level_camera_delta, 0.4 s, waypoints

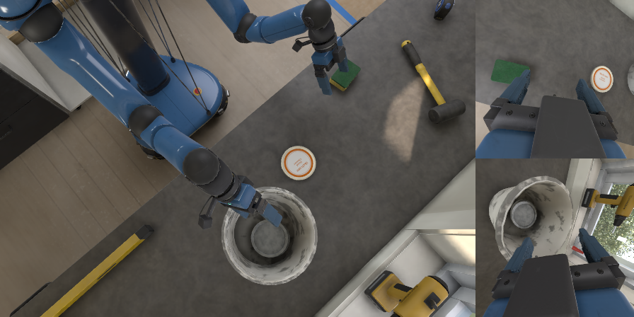R 49 830 35, 58 70 -41, 69 -69 -22, 94. L 294 958 453, 41 79 -46, -58 -16 -80, 94. Camera 2014, -1 98 21, 100 1 0

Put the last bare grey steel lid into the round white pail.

R501501499500500500500 L500500500500500500500
